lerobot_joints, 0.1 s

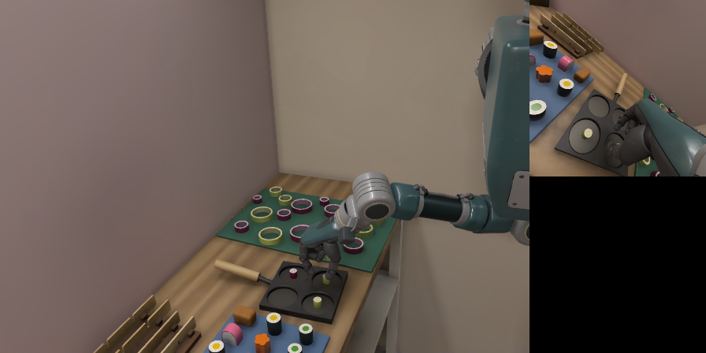R joints -14 15 -22 127 -12 -76 32, 381 -100 60, 2 -1 -100, 100 -8 2, 12, tips 15 28 125, 15 66 126, 6 44 74, -9 40 66, -21 39 59. Torso joints 797. Base. Camera 149 622 660, 38 -82 -43, -92 -38 -9
{"j1.pos": -14.1, "j2.pos": 15.2, "j3.pos": -22.4, "j4.pos": 127.3, "j5.pos": -12.3, "j6.pos": -76.2, "j7.pos": 32.0, "grip.pos": 13, "thumb_x.pos": 15.3, "thumb_y.pos": 27.6, "thumb_z.pos": 124.6, "index_x.pos": 15.3, "index_y.pos": 65.9, "index_z.pos": 125.8, "middle_x.pos": 5.9, "middle_y.pos": 44.1, "middle_z.pos": 73.6, "ring_x.pos": -9.5, "ring_y.pos": 40.2, "ring_z.pos": 65.7, "little_x.pos": -21.0, "little_y.pos": 39.2, "little_z.pos": 59.1, "t1.pos": 797.1, "forward.pos": 0.0, "left.pos": 0.0, "turn_left.pos": 0.0}

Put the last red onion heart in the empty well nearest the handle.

{"j1.pos": -15.1, "j2.pos": 17.9, "j3.pos": -15.9, "j4.pos": 128.1, "j5.pos": -9.0, "j6.pos": -76.6, "j7.pos": 34.1, "grip.pos": 13, "thumb_x.pos": 15.5, "thumb_y.pos": 27.8, "thumb_z.pos": 124.6, "index_x.pos": 15.2, "index_y.pos": 66.1, "index_z.pos": 125.8, "middle_x.pos": 5.9, "middle_y.pos": 43.1, "middle_z.pos": 74.6, "ring_x.pos": -9.5, "ring_y.pos": 40.3, "ring_z.pos": 65.0, "little_x.pos": -21.6, "little_y.pos": 39.2, "little_z.pos": 58.7, "t1.pos": 797.2, "forward.pos": 0.0, "left.pos": -0.1, "turn_left.pos": 0.0}
